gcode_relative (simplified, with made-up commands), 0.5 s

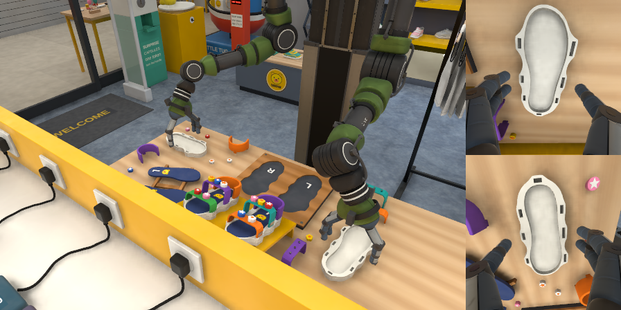R 377 -355 43, 0 0 -100, -100 7 0, 103, tips 0 -61 145, 12 60 146, -12 60 146. L 515 320 41, 0 0 -100, 10 100 0, 103, tips 0 61 146, 12 -60 147, -12 -60 147. Base. Camera 1102 439 691, -64 -51 -57, -60 80 -3

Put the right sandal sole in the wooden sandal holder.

T2 G91 G1 X-0.9 Y-1.3 Z-19.2 A-0.3 B-0.6 C-0.5 S88.3
T2 M100 (thumb) 0.0 -8.3 0.0
T2 M100 (index) 0.0 8.1 0.0
T2 M100 (middle) 0.0 8.1 0.0
